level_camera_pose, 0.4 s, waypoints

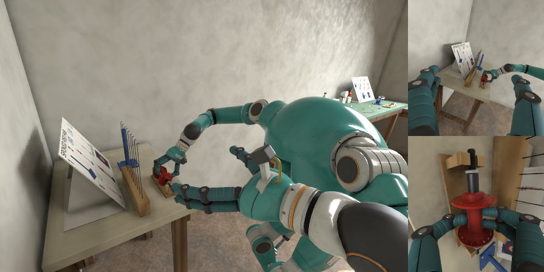R -175 483 730, -55 76 -35, -64 -65 -41, 19, tips 0 -20 129, 12 16 130, -12 16 130. L 17 196 320, -68 11 72, 69 -21 69, 126, tips 0 75 145, 12 -74 147, -12 -74 147. Base. Camera 525, 1 37 93, 100 -2 0
R456621433445576465436435459019t500500500i500500500m500500500 L504549330432511572569479569126t500500500i500500500m500500500 B500500500

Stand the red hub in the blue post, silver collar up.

R456620433445576465436435459003t500518490i500484492m500484492
